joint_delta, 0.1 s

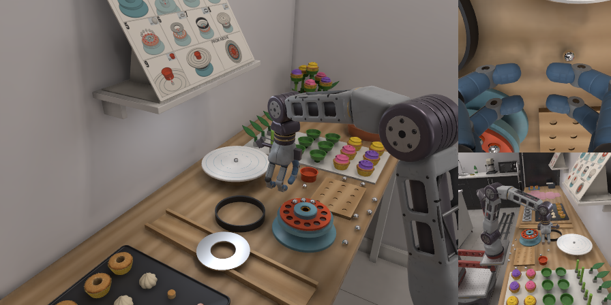R joints 26 15 93 0 73 65, 780 -224 48, 0 1 -100, -2 -100 -1, 23, tips 19 -20 131, 18 19 130, -18 19 130, -18 -20 130. Torso joints 146. Camera 412 624 652, 48 -74 -47, -84 -54 -2

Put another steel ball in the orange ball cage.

R519551459499486475501t500501500i500500500m500500500r500500500
